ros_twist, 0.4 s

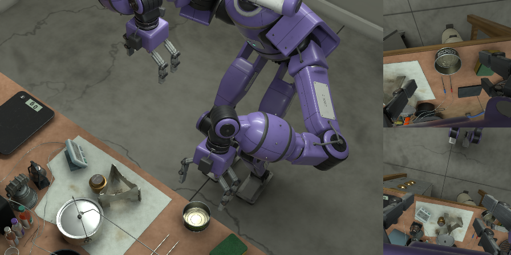R 514 -88 298, 0 0 -100, 0 100 0, 128. L 664 227 107, 37 4 -93, -10 99 0, 128. Camera 1345 662 1492, -49 -35 -80, -61 79 3

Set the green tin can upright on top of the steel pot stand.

right_twist: {linear: {x: 0.000, y: 0.000, z: 0.000}, angular: {x: 0.00, y: 0.00, z: 0.00}}
right_gripper: {position: 0.128}
left_twist: {linear: {x: 0.048, y: 0.005, z: -0.117}, angular: {x: 0.00, y: 0.00, z: 0.01}}
left_gripper: {position: 0.106}
